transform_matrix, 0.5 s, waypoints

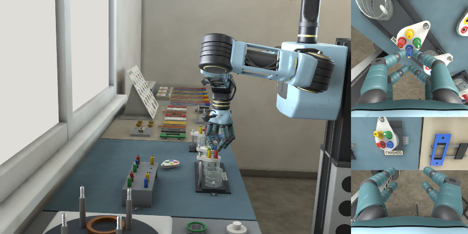R 320 -356 971, 0 0 -100, 9 -100 0, 55, tips 18 -35 131, 19 35 131, -19 36 131, -19 -35 131. L 317 8 909, -1 1 -100, 77 -64 -1, 7, tips 19 11 131, 19 -13 131, -19 -8 129, -19 5 129. Base. Camera 325 1374 1313, 11 -97 -22, -99 -12 3
right matrix: 0.996 0.094 0.000 0.320 0.094 -0.996 0.001 -0.356 0.000 -0.001 -1.000 0.971; gripper: 0.055; thumb: 0.018 -0.035 0.131; index: 0.019 0.035 0.131; middle: -0.019 0.036 0.131; ring: -0.019 -0.035 0.131
left matrix: 0.642 0.767 -0.009 0.317 0.767 -0.642 0.009 0.008 0.001 -0.013 -1.000 0.909; gripper: 0.007; thumb: 0.019 0.011 0.131; index: 0.019 -0.013 0.131; middle: -0.019 -0.008 0.129; ring: -0.019 0.005 0.129
base: 0.000 0.000 0.000

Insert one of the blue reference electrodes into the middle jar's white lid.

right matrix: 0.996 0.085 -0.003 0.320 0.085 -0.996 0.006 -0.357 -0.002 -0.006 -1.000 0.971; gripper: 0.054; index: 0.019 0.036 0.131; ring: -0.019 -0.036 0.131
left matrix: 0.649 0.761 0.004 0.317 0.761 -0.649 -0.002 0.008 0.001 0.005 -1.000 0.900; gripper: 0.017; thumb: 0.019 0.017 0.131; index: 0.019 -0.019 0.131; middle: -0.019 -0.013 0.129; ring: -0.019 0.011 0.129
base: -0.001 0.000 0.000
